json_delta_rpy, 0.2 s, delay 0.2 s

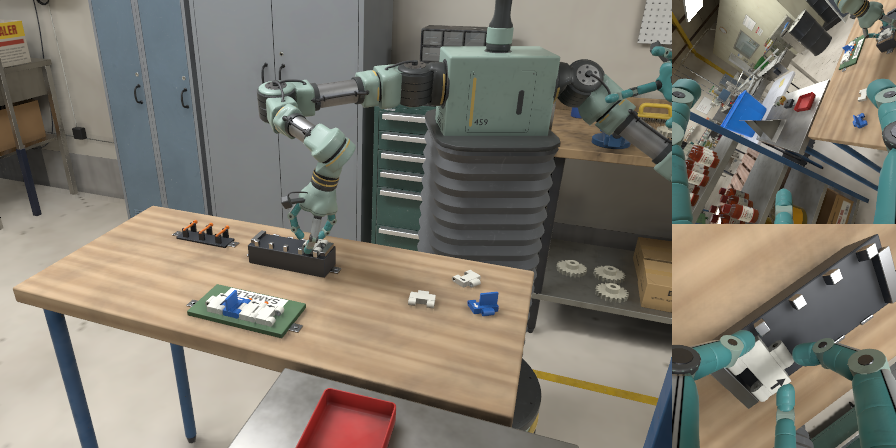R 365 -482 974, -11 -27 -96, -98 -12 15, 44, tips 0 -36 147, 15 9 141, -31 20 146. L 377 219 1321, 49 -86 -12, -83 -42 -37, 142, tips 0 82 147, 71 -41 147, -71 -41 147. Base. Camera 1535 -383 1571, -90 -2 -43, -2 100 -1

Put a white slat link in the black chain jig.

{"right": {"grip": 0.34, "thumb": {"thumb_x": 0.0, "thumb_y": -10.4, "thumb_z": 2.0}, "index": {"index_x": 2.3, "index_y": 1.2, "index_z": 0.2}, "middle": {"middle_x": -9.9, "middle_y": 9.8, "middle_z": 2.4}}}
